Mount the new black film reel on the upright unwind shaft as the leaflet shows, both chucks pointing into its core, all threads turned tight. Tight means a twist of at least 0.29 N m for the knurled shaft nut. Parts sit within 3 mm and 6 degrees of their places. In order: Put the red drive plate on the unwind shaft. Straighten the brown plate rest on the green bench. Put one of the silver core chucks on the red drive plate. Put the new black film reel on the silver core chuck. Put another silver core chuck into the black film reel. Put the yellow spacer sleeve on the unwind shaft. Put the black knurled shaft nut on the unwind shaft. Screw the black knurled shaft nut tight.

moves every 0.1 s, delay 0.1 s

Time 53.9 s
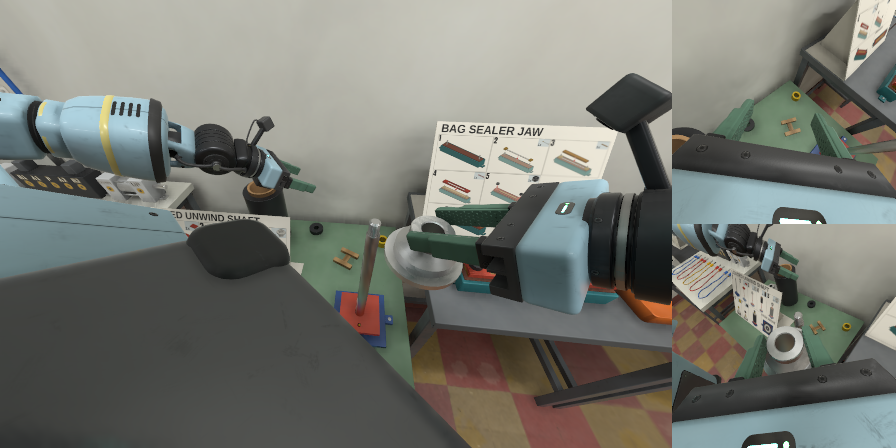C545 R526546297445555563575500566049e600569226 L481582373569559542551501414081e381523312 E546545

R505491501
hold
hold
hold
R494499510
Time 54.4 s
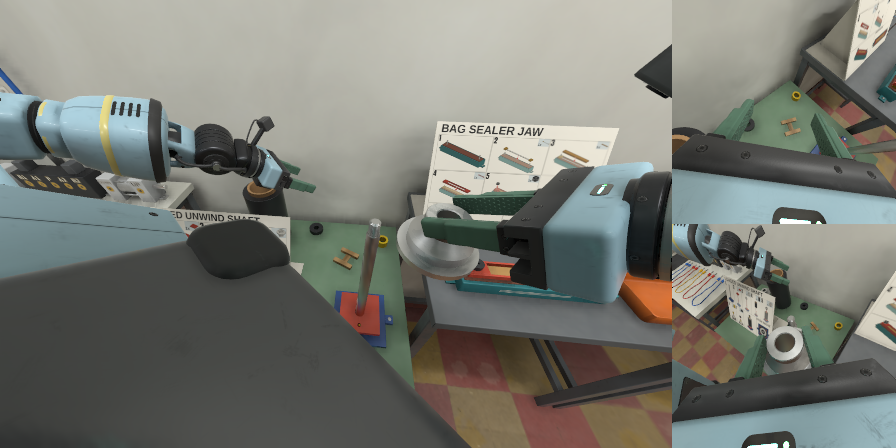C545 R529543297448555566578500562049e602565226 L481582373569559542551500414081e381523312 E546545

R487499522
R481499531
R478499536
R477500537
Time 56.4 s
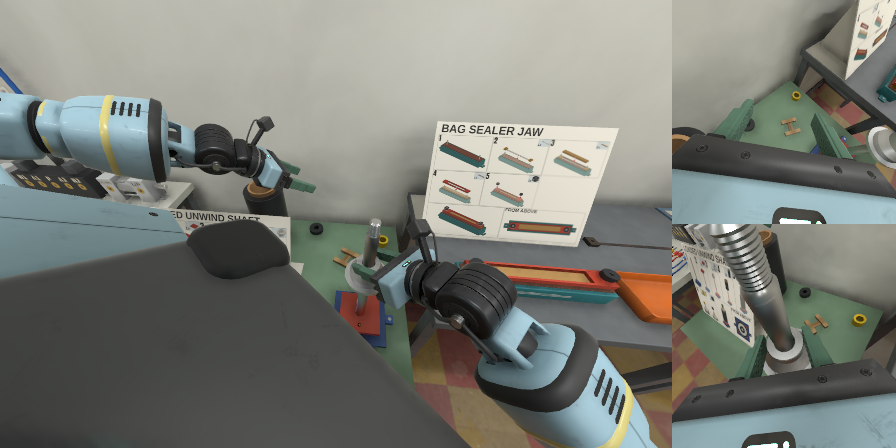C545 R514600320448554566578500562049e586594225 L481582373569559542551501414081e381523312 E546545

R503555501e493517486
R503552501
R503547501
R503536502
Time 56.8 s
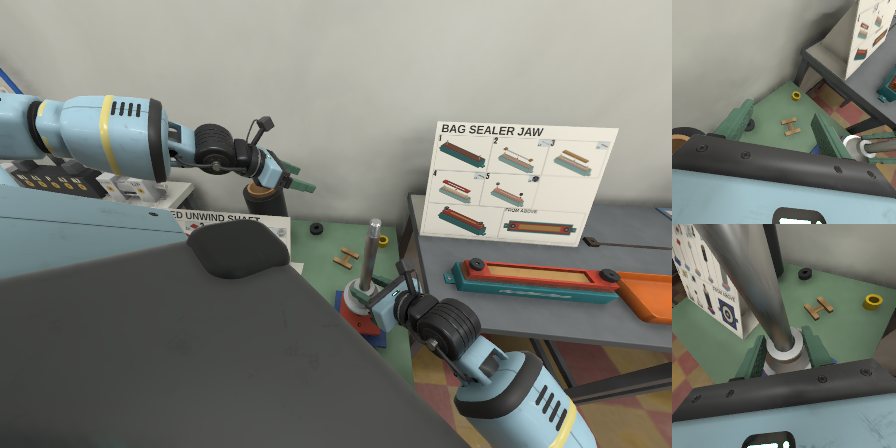C545 R514624320447554566578501562049e582602218 L481582373569559542551501414081e381523312 E546545

R503525502
R503517501
R503513501
R503506501
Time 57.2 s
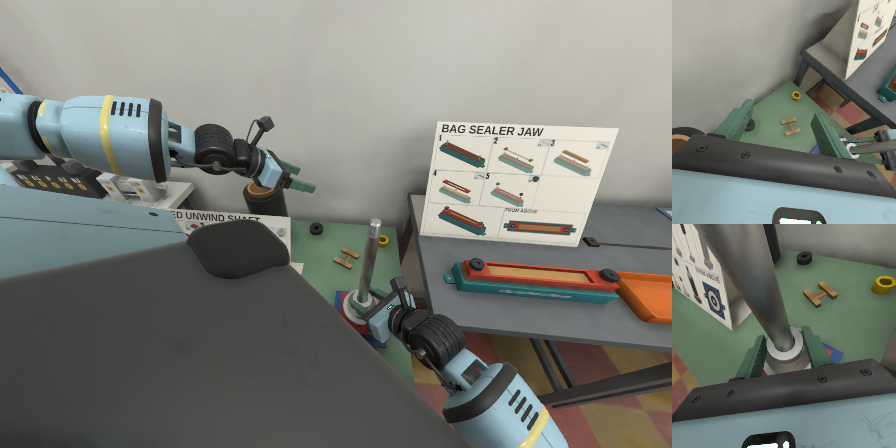C545 R514637320448554566578500562049e579606216 L481582373569559542551501414081e381523312 E546545

R503504501
hold
hold
R501500500500500500500
hold
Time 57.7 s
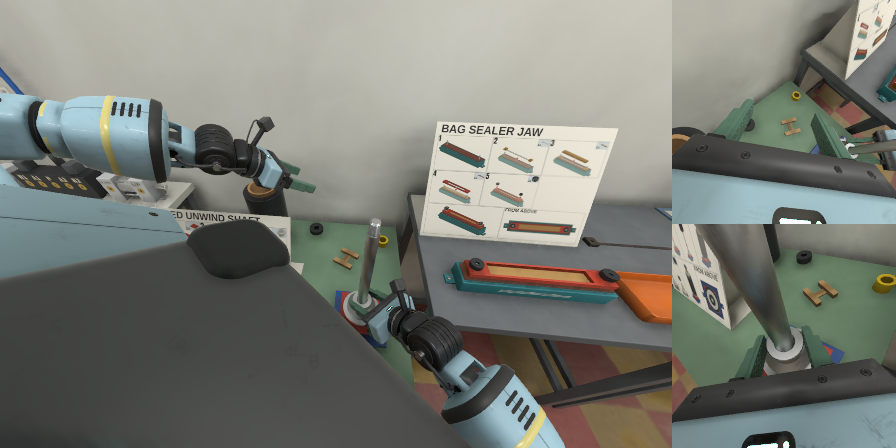C545 R514637320447554566578501562049e579606216 L481582373569559542551501414081e381523313 E546545

hold
hold
R500499500
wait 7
R500499500500500500529 L490503503499499501529
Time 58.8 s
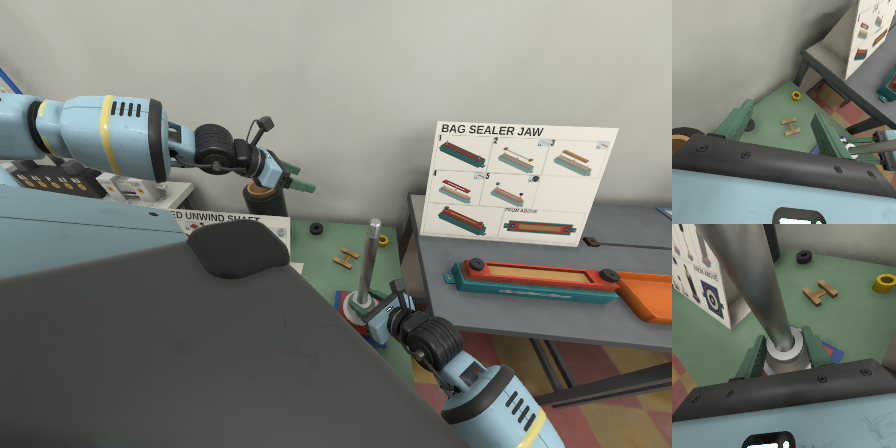C545 R514637320447554566578501562049e579606216 L481582373569559542551501414081e381523312 E546545

R501499499 L478505507498498503500
R507495493500500499500 L466507511498496503500
R514491486 L458510514499494502500
R518484480 L453511517500493501500
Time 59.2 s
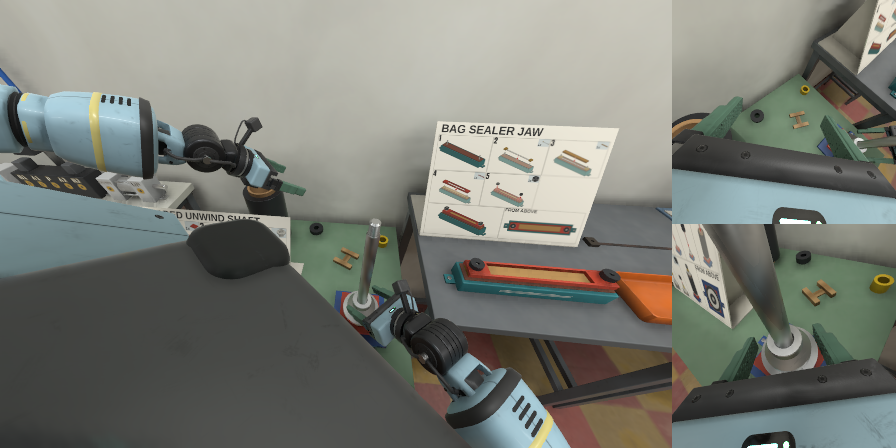C545 R516636318448554566578500562078e580606215 L469585377565562544556500417110e380518309 E546545

R519478476499499500500 L452512518500492500500
R522473472499497499500 L452513519500491500500
R525470468499496499500 L453513519500491499500
R529470467499497500500 L455513518501492498500
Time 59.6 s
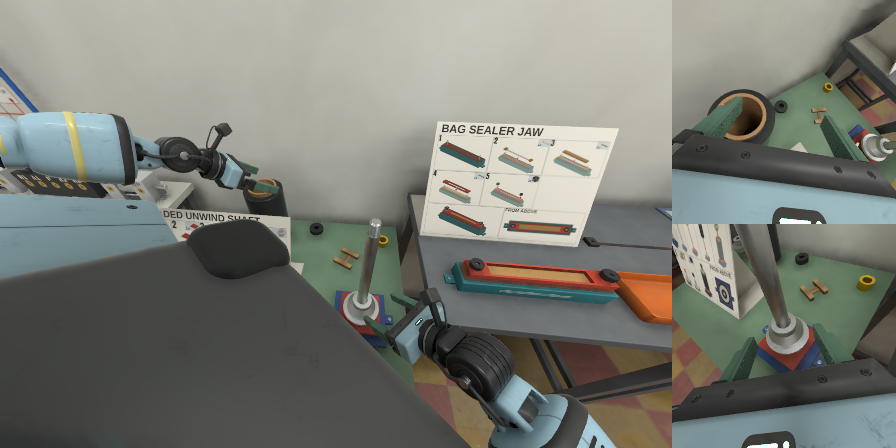C545 R525625307447555564577500564078e590602206 L449590385559562551565500424110e375523301 E546545

R532470468499499500500e531477470 L459512516503493498500
R534471468499501499500e528476467 L470510512503496498500
R536472468499503499500e524476464 L481507509502498498500
R537475469499504500500 L490503505
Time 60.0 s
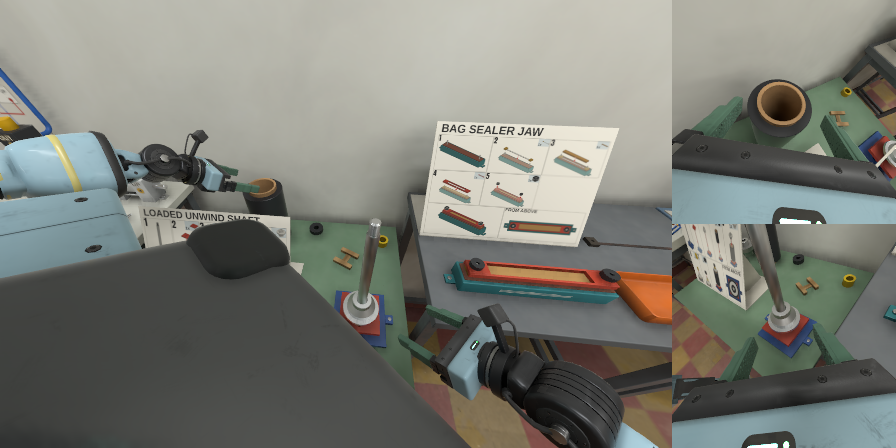C545 R540612293448557564577499564078e603593192 L434595392557558558571500430110e370535295 E546545

R539477470499505500500
R542478470499506500500 L500500500
R543481469499507500500
R543484470499508499500
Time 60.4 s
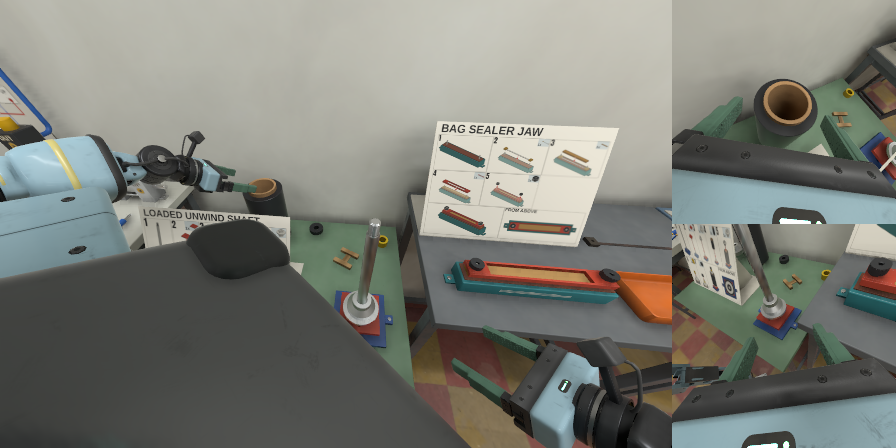C545 R557602279454558567582500557078e610583174 L432595392557557559572500430110e369538294 E546545

R543486470499509499500e502471453
R543488469500509500500e498470452
R545491468500510500500e494469452
R545494468499511500500
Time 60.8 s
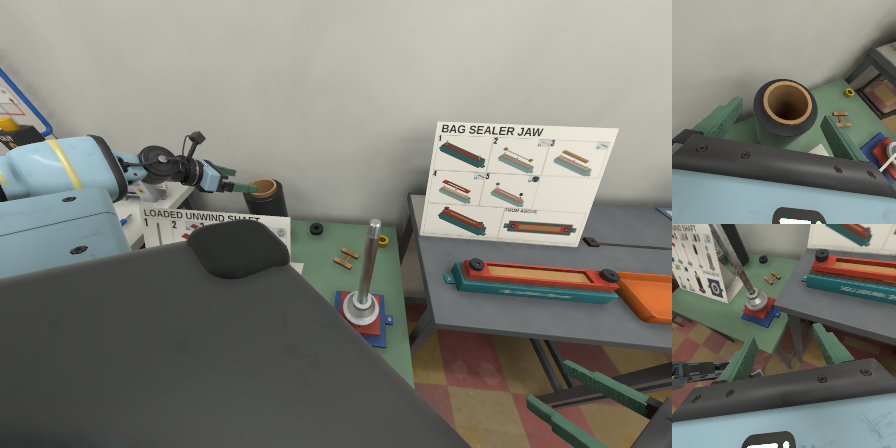C545 R577597266464559573589500545078e611570153 L432596392557557559572500430110e369538294 E546545

R546495468500512499500
R545499467500512499500
R545502465500512500500
R544504465500512500500
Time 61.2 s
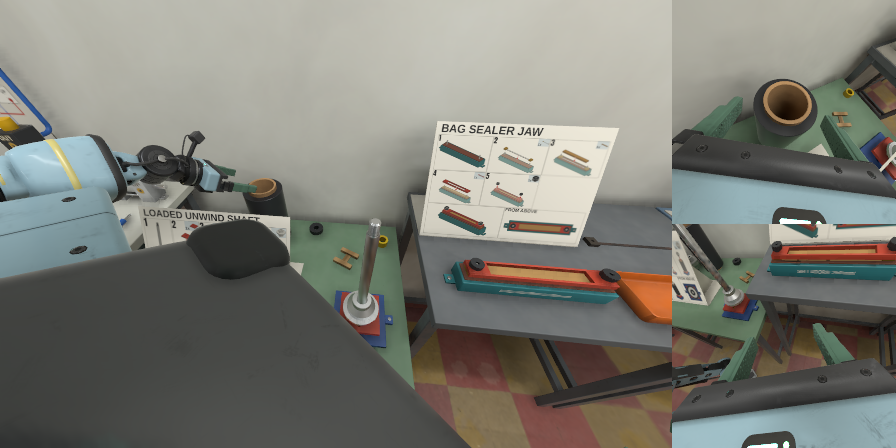C545 R596595251478559578596499528078e606557134 L432595392557557559572500430110e369538294 E546545

R544506464500513500500
R542507464500514500500
R541510463500514500500
R541512462500514500500
